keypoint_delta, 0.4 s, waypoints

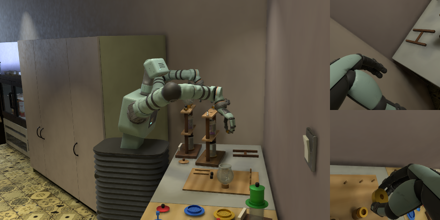R 310 454 1699, 1 100 -1, 43 -1 -90, 23, tips 13 22 104, 18 58 105, 3 57 105. L 271 414 2343, 0 100 0, -91 0 42, 69, tips 13 1 104, 18 -80 105, 3 -79 105. Base. Camera 697, -1 20 98, 100 3 0

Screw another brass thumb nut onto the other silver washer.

R453403599500499480498499513t501509498i499494498m500496499 L500500500496500503504500499t500500500i500500500 B500500500
